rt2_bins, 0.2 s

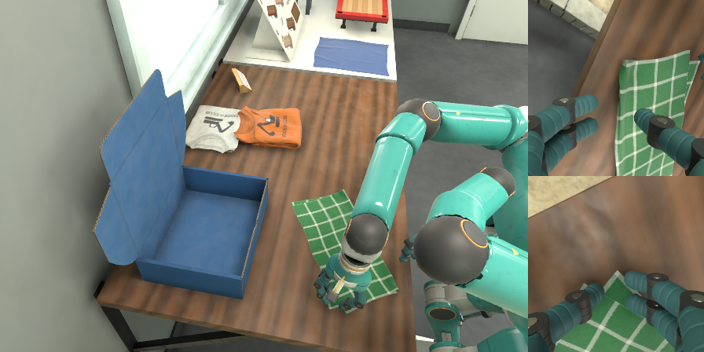R 500 178 33, 8 3 -100, 92 -39 7, 18, tips 0 -19 146, 12 15 147, -12 16 147. L 336 64 68, 42 21 -88, 80 37 47, 31, tips 0 25 145, 12 -24 146, -12 -24 147. Base. Camera 594 598 825, 11 -69 -72, -98 -17 1

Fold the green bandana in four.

0 129 127 136 128 128 138 219 128 128 128 128 129 128 128 129 128 130 130 129 126 135 120 190 128 128 128 128 128 128 128 128 128 128 128 128
